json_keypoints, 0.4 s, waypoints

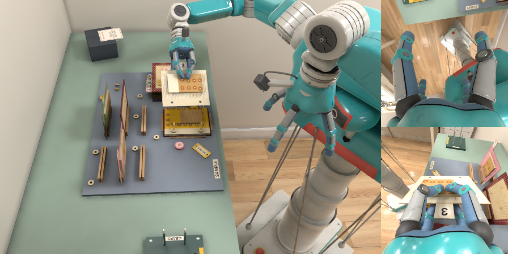R 246 -484 170, 49 74 -45, 48 -67 -57, 10, tips 0 -11 123, 12 0 123, 0 12 123, -13 0 123. L 352 -36 397, 0 0 -100, 0 -100 0, 126, tips 0 73 123, 73 0 123, 0 -73 123, -73 0 123. Base. Camera 802 143 883, -45 -48 -75, -75 66 3
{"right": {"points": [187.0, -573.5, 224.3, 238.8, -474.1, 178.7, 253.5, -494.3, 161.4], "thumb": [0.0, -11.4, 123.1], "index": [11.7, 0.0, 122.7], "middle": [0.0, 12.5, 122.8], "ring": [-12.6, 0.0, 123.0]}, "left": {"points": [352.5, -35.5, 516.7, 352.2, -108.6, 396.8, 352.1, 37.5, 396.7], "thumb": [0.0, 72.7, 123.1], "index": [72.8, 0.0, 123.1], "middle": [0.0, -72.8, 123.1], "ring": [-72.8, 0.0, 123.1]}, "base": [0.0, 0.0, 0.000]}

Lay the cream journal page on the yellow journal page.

{"right": {"points": [152.6, -579.2, 172.6, 218.0, -485.8, 133.8, 225.8, -498.8, 120.8], "thumb": [0.0, -2.3, 118.5], "index": [-0.5, 0.0, 116.0], "middle": [-0.5, 0.0, 116.3], "ring": [0.8, 0.0, 115.8]}, "left": {"points": [352.3, -35.3, 516.8, 352.0, -108.5, 396.9, 352.0, 37.6, 396.7]}, "base": [0.3, 0.0, 0.000]}
